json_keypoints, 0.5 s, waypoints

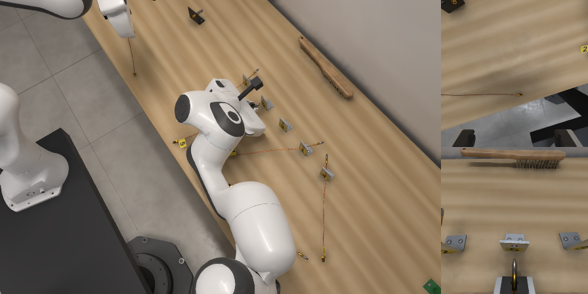R 711 106 46, 73 -2 -68, -3 -100 0, 5. L 533 468 211, 7 -6 -100, -33 -94 3, 80. Camera 402 -320 954, 16 37 -91, 83 -55 -8
{"right": {"points": [623.1, 109.0, 127.6, 710.9, 118.5, 45.5, 710.2, 94.0, 45.6]}, "left": {"points": [525.6, 474.5, 330.5, 517.1, 420.5, 212.5, 549.8, 515.0, 209.3]}}

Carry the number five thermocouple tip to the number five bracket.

{"right": {"points": [636.3, 108.1, 128.7, 722.2, 115.4, 44.6, 721.6, 95.5, 44.6]}, "left": {"points": [525.0, 474.9, 330.5, 516.6, 421.0, 212.5, 549.3, 515.4, 209.4]}}
